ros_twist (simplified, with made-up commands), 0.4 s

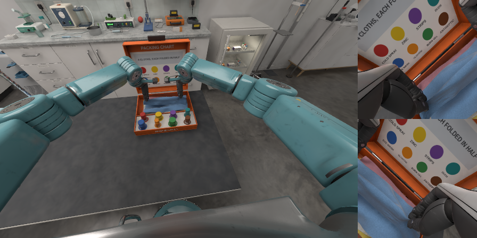R 659 -89 87, -12 0 -99, 99 0 -12, 0, tips 15 37 124, 21 50 125, 6 48 125. L 663 96 86, -12 0 -99, -99 0 12, 0, tips 16 -33 125, 21 -46 124, 6 -43 124. Base. Head -8 52. Camera 155 -10 523, 61 -9 -79, -14 -99 0

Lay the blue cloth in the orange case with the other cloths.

right_twist: {linear: {x: -0.005, y: 0.001, z: 0.002}, angular: {x: 0.00, y: 0.14, z: 0.02}}
right_gripper: {position: 0.000}
right_thumb: {thumb_x: 0.000, thumb_y: 0.000, thumb_z: 0.000}
right_index: {index_x: 0.000, index_y: 0.000, index_z: 0.000}
right_middle: {middle_x: 0.000, middle_y: 0.000, middle_z: 0.000}
left_twist: {linear: {x: -0.008, y: 0.000, z: -0.001}, angular: {x: -0.01, y: 0.12, z: 0.00}}
left_gripper: {position: 0.000}
left_thumb: {thumb_x: 0.000, thumb_y: 0.000, thumb_z: 0.000}
left_index: {index_x: 0.000, index_y: 0.000, index_z: 0.000}
left_middle: {middle_x: 0.000, middle_y: 0.000, middle_z: 0.000}
cmd_vel: {linear: {x: 0.000, y: 0.000}, angular: {z: 0.000}}
head: {pan: 0.00, tilt: 0.00}
